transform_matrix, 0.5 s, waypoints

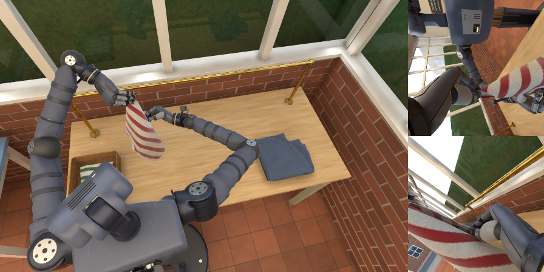R 553 -108 369, -14 99 0, 99 14 0, 0, tips 14 39 126, 21 49 125, 4 49 126, -12 47 122, -27 49 110. L 502 -86 572, 3 -77 -64, 100 0 5, 0, tips 15 -43 124, 21 -52 126, 4 -48 125, -13 -47 122, -27 -49 109. Base. Camera -104 -151 1273, 46 -19 -87, -32 -95 3
right matrix: -0.004 0.991 -0.136 0.553 0.001 0.137 0.991 -0.108 1.000 0.003 -0.001 0.369; gripper: 0.000; thumb: 0.014 0.039 0.126; index: 0.021 0.049 0.125; middle: 0.004 0.049 0.126; ring: -0.012 0.047 0.122; little: -0.027 0.049 0.110
left matrix: 0.045 0.998 0.032 0.502 0.640 -0.004 -0.768 -0.086 -0.767 0.055 -0.639 0.572; gripper: 0.000; thumb: 0.015 -0.043 0.124; index: 0.021 -0.052 0.126; middle: 0.004 -0.048 0.125; ring: -0.013 -0.047 0.122; little: -0.027 -0.049 0.109
base: 0.000 0.000 0.000

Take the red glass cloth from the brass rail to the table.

right matrix: 0.000 0.999 0.032 0.551 0.007 -0.032 0.999 -0.121 1.000 0.000 -0.007 0.371; gripper: 0.001; thumb: 0.017 0.064 0.116; index: 0.019 0.036 0.120; middle: 0.005 0.044 0.123
left matrix: 0.039 0.999 0.038 0.502 0.640 0.004 -0.768 -0.086 -0.767 0.054 -0.639 0.570; thumb: 0.017 -0.064 0.115; index: 0.020 -0.037 0.121; middle: 0.005 -0.042 0.122; little: -0.028 -0.049 0.110
